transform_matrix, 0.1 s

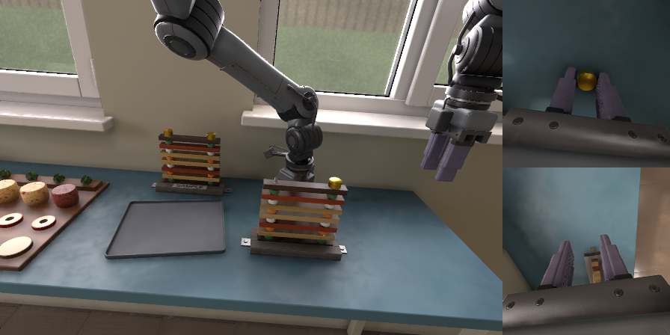R 276 -248 224, 0 0 -100, -100 -1 0, 38. L 436 -6 18, 16 0 -99, 74 -67 12, 31. Base. Camera -188 110 429, 89 0 -45, 4 -100 6
right matrix: 0.009 -1.000 0.001 0.276 -1.000 -0.009 0.002 -0.248 -0.002 -0.001 -1.000 0.224; gripper: 0.038
left matrix: 0.657 0.737 0.158 0.436 0.747 -0.665 0.001 -0.006 0.106 0.118 -0.987 0.018; gripper: 0.031
base: 0.000 0.000 0.000

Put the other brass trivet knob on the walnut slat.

right matrix: 0.009 -1.000 0.001 0.276 -1.000 -0.009 0.001 -0.248 -0.001 -0.001 -1.000 0.224
left matrix: 0.657 0.737 0.157 0.436 0.746 -0.666 0.002 -0.006 0.106 0.116 -0.988 0.018; gripper: 0.036
